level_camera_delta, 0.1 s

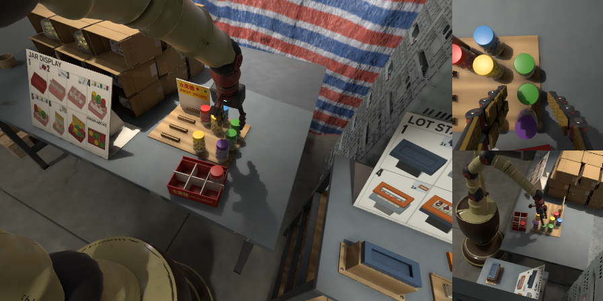R 39 484 555, 12 95 27, 91 0 -40, 64. Base. Camera 632, 3 76 65, 100 -4 0

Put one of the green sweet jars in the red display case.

R502510505502499499500
